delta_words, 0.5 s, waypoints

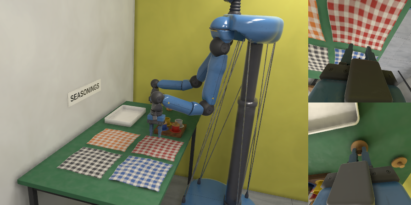R 32 780 2153, 0 100 0, 30 0 96, 16. L 36 691 1503, -1 100 0, 96 1 -29, 40. Base. Camera 1614, 1 31 95, 100 -4 0

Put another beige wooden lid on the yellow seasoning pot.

R right 13 up 51 near 36 tipaway 0 close 6 L right 0 tipaway 0
